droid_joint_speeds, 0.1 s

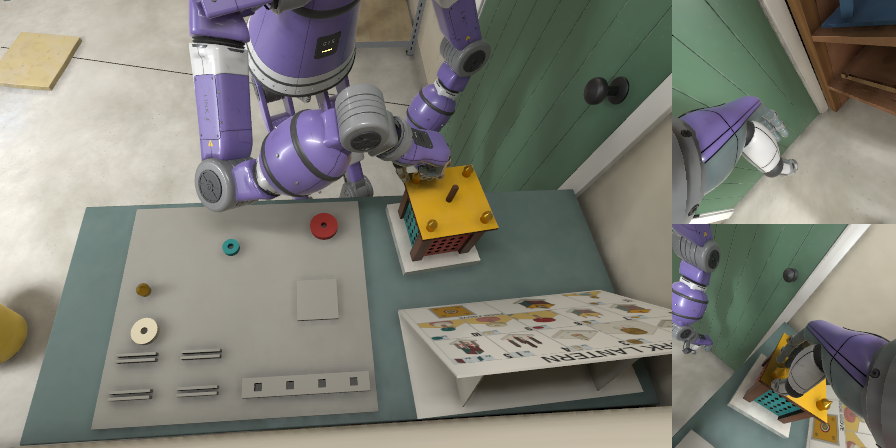R joints 62 22 -36 126 63 -92 -9, 384 22 998, 3 10 -99, 21 97 10, 27, tips 16 26 124, 24 68 126, 6 68 125, -10 40 66. L joints 31 35 -96 62 -17 -55 158, 168 302 471, -5 -6 -100, -64 -77 8, 40, tips 15 -19 124, 21 -74 125, 4 -74 125, -12 -75 122. Torso joints 449. Base. Camera 682 -299 1572, -41 22 -89, 43 90 2

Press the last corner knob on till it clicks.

[0.00, 0.00, 0.00, 0.00, 0.00, 0.00, 0.00, 0.72, 0.000, 0.000, 0.000, 0.000, 0.000, 0.000, 0.000, 0.000, 0.000, 0.000, 0.000, 0.000, 0.00, 0.00, 0.00, 0.00, 0.00, 0.00, 0.00, 0.58, 0.000, 0.000, 0.000, 0.000, 0.000, 0.000, 0.000, 0.000, 0.000, 0.000, 0.000, 0.000, 0.000, 0.000, 0.000, 0.00]
